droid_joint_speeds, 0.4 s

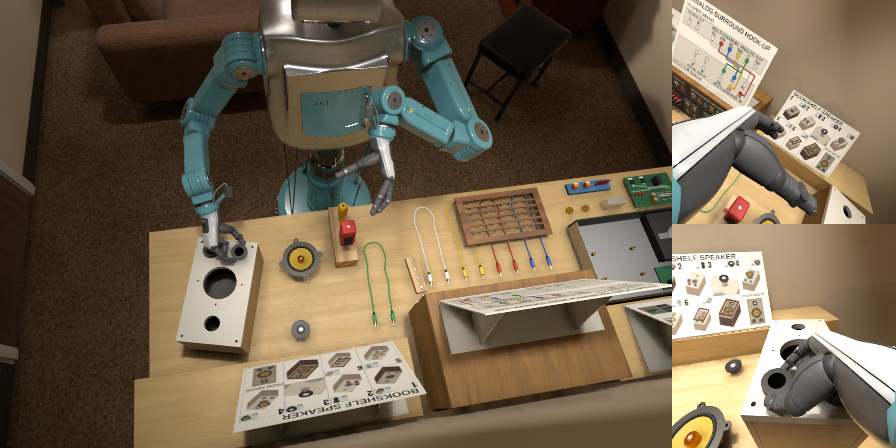R joints -6 33 13 117 45 -56 48, 462 -333 991, 34 60 -73, 87 -50 0, 26, tips 15 18 124, 14 73 125, 6 45 63. L joints 76 20 -56 130 30 -104 147, 464 -7 1281, 47 -78 -42, -77 -59 24, 96, tips 15 12 123, 21 -106 124, 4 -106 125. Torso joints 401. Base. Camera 922 -166 2238, -37 9 -92, 15 99 4

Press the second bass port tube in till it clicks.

[-0.01, -0.01, -0.02, -0.03, 0.00, 0.04, -0.03, 0.89, -0.003, -0.012, 0.004, -0.001, 0.011, 0.005, 0.000, 0.000, 0.000, 0.00, 0.00, 0.00, 0.00, 0.00, 0.00, 0.00, 0.00, 0.000, 0.000, 0.000, 0.000, 0.000, 0.000, 0.000, 0.000, 0.000, 0.000, 0.000, 0.000, 0.000]
